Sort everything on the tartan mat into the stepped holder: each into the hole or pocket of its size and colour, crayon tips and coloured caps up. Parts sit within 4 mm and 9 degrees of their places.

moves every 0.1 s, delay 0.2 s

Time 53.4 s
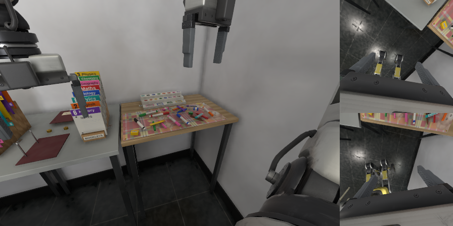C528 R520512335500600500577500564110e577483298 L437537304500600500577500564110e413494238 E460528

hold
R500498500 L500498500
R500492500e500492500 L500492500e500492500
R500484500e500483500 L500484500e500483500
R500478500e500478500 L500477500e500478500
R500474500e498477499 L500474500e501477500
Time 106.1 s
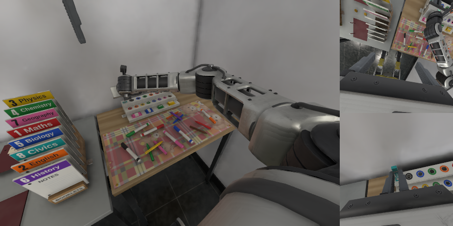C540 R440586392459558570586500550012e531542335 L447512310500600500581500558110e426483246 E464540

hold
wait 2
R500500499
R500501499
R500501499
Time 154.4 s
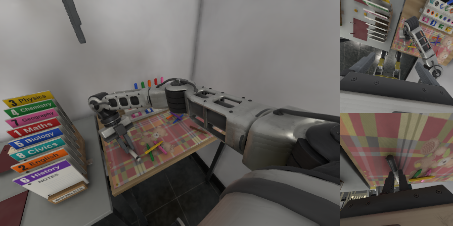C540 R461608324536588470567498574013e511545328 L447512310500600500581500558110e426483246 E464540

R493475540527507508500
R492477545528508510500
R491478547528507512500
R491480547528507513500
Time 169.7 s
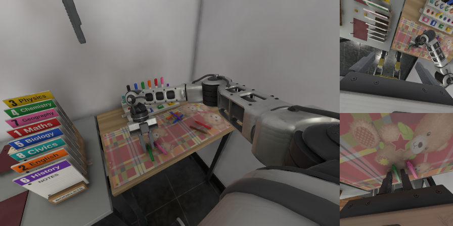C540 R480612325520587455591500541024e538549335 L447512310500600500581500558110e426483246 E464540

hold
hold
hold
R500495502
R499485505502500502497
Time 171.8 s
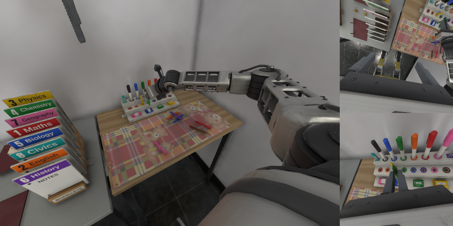C540 R473586392441557557570503571010e570543332 L447511310500600500581500558110e426483246 E464540

R496510512503500502500
R498508505
R499506501
R500502500
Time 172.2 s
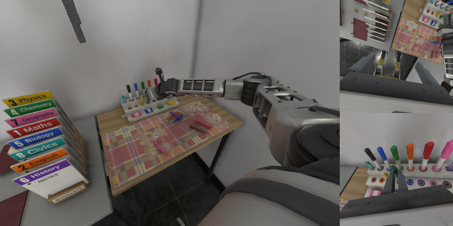C540 R471589398438550561570500571010e568547333 L447511310500600500581500558110e426483246 E464540

hold
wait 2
R501501501
R501502501
R500504501
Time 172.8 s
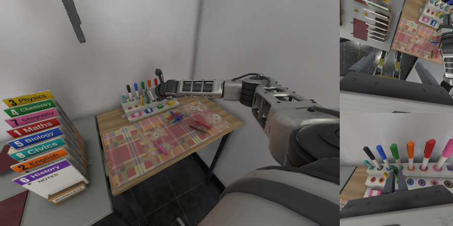C540 R471590399438550561570500571010e567548333 L447511310500600500581500558110e426483246 E464540

R500505500
R500507500
R500509500
R500511500
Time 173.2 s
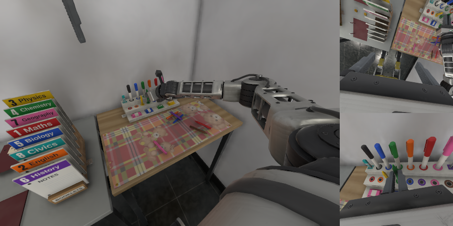C540 R471592399438550561570500571010e567549332 L447511310500600500581500558110e426483246 E464540

R500511500
R500510500
R499507500
R500504500
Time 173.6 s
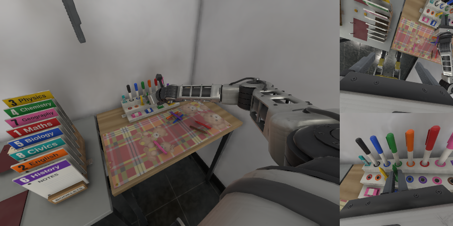C540 R471597399438550561570500571010e566551332 L447512310500600500581500558110e426483246 E464540

hold
hold
R500500500
R500500500501500500514
hold
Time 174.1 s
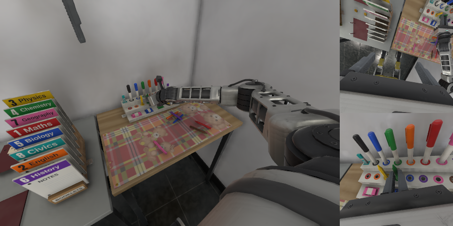C540 R471598399438550561570500571010e566552332 L447512310500600500581500558110e426483246 E464540

R500500500500500500500
hold
R500499499
R505495493499500499500
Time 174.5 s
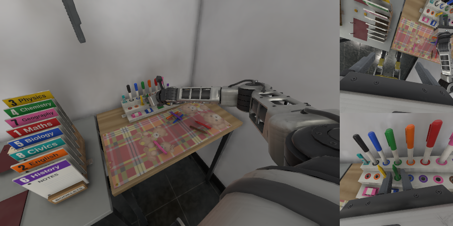C540 R471598399438550561570500571024e566552332 L447511310500600500581500558110e426483246 E464540

R510491486497500498500
R513490477492500494500
R514492469487500488500
R514494462482500483500 L500500500
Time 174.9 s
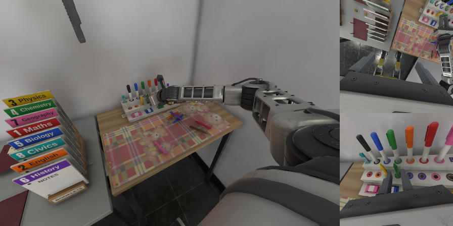C540 R474595394440553559571501571024e571548331 L447511310500600500581500558110e426483246 E464540

R514497458477500480500
R512500456475500479500e487481507
R510502455475500478500e481484508
R509503455475501478500
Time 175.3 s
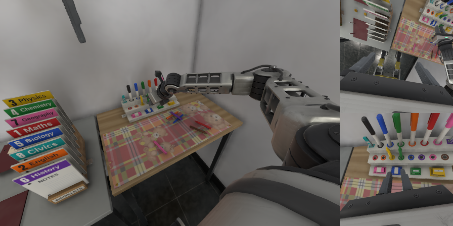C540 R480593378457581540571503570024e570538333 L447511310500600500581500558110e426483246 E464540

R509504456475501477500
R509505456476500477500
R508506457476500477500
R507508458476501477500
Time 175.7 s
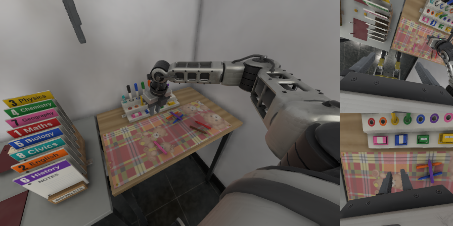C540 R484595359488599507573504568024e559535336 L447512310500600500581500558110e426483246 E464540

R507509460476501477500
R506510464479501479500
R505511469482501482500
R504512476487500486500
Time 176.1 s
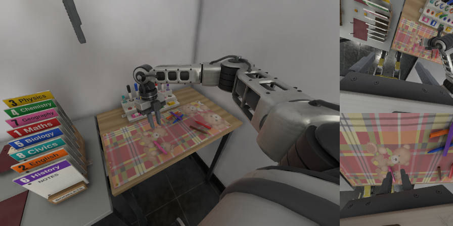C540 R488598341522594472575502566024e543539337 L447512310500600500581500558110e426483246 E464540

R503513483491500490500
R502511490495500495500
R501509496
hold
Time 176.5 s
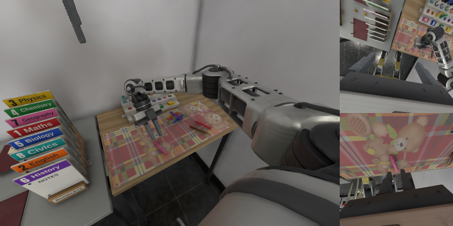C540 R489603331538581456576500566024e536544336 L447512310500600500581500558110e426483246 E464540

hold
R500500500
hold
R500501500
R500508500
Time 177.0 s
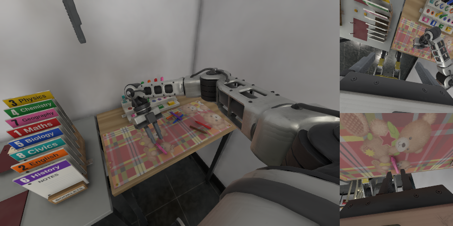C540 R490605331538581456575500566024e536544336 L447512310500600500581500558110e426483246 E464540

R500515499
R500516499
R500514500
R500508500
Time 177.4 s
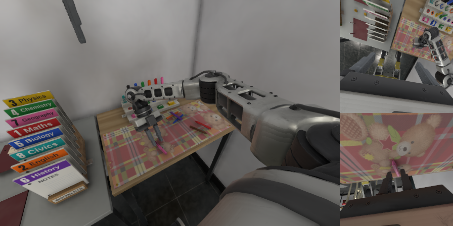C540 R490610331538581456575500566024e535547335 L447512310500600500581500558110e426483246 E464540

hold
hold
R500500500500500500485
hold
hold
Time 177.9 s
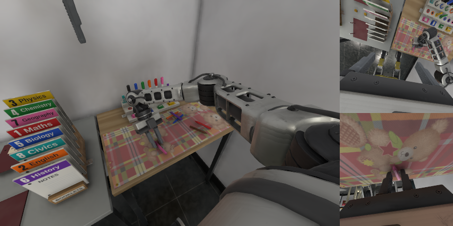C540 R490612331538581456575500566024e535548335 L447512310500600500581500558110e426483246 E464540

hold
R500498500
R500491503501500501497
R501483508503500502500
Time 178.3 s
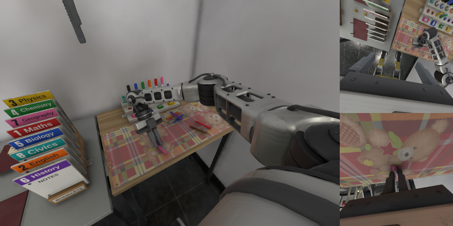C540 R490612331538581456575500566010e535548335 L447512310500600500581500558110e426483246 E464540

R502478518509501505500
R503477528515501508500e523476505
R503477536520501511500
R504479542523502513500
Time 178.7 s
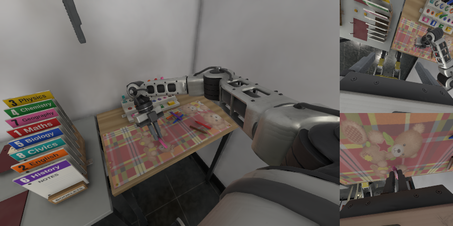C540 R490603338532589467576497565010e541540337 L447512310500600500581500558110e426483246 E464540

R504482545523502514500
R504484546523502515500
R503486547523502515500
R504487547522502515500
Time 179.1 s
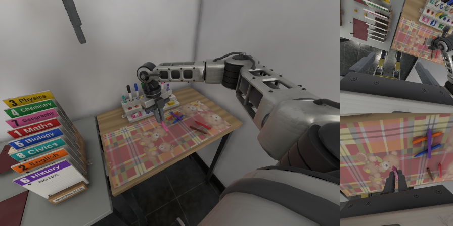C540 R492595357511599499579492560010e555534337 L447512310500600500581500558110e425483246 E464540

R504488547522502515500
R504489548522502516500
R503490548522502517500
R503492548521502517500
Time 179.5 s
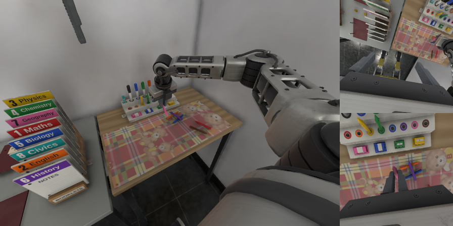C540 R494590378488594532583491555010e567533334 L447512310500600500581500558110e426483246 E464540

R503494548521501517500
R503496547521501517500
R502498543518501515500
R500502536515501513500
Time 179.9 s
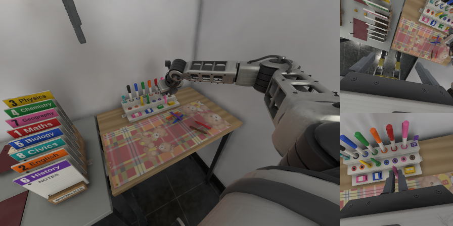C540 R495586399467573560586496551010e575536331 L447512310500600500581500558110e426483246 E464540

R498506526509501508500
R498509516504500504500
R499508508
R500507502
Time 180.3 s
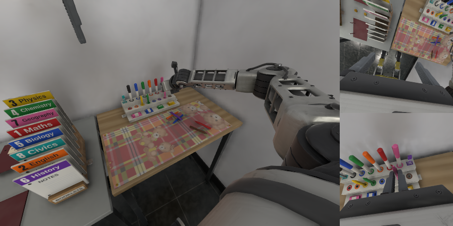C540 R494589412459558570586500550010e574540331 L447512310500600500581500558110e425483246 E464540

R499504500
hold
hold
hold
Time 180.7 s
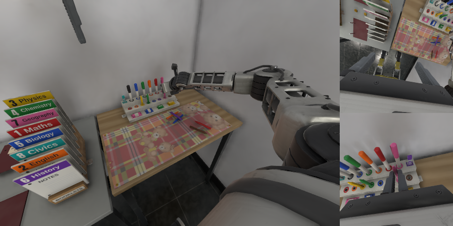C540 R494590412459558570586500550010e573541332 L447512310500600500581500558110e426483246 E464540

R501501500
R500502500
R500504500
R500505500
R500507500
R500509500
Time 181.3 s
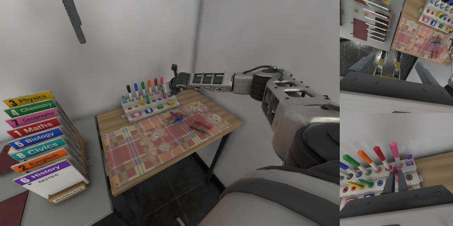C540 R494591412459558570586500550010e573542332 L447512310500600500581500558110e426483246 E464540

R500511500
R500511500
R500510500
R500508500
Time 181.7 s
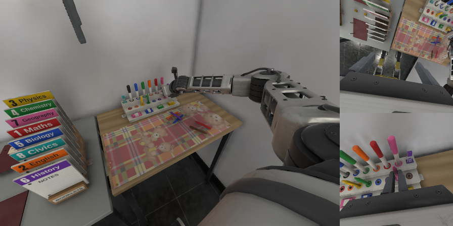C540 R494596412459559570586500550010e572544332 L447512310500600500581500558110e426483246 E464540

hold
hold
hold
R500500500500500500514
